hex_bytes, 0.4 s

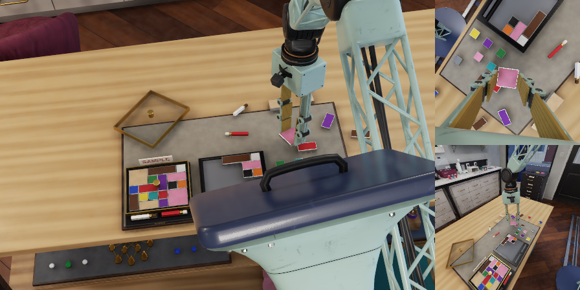R 85 1417 1082, -7 98 -19, -56 12 82, 51. Base. Camera 2301, -7 80 59, 100 8 0

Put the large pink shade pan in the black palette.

C356A88FF70A702B40BBA800800800
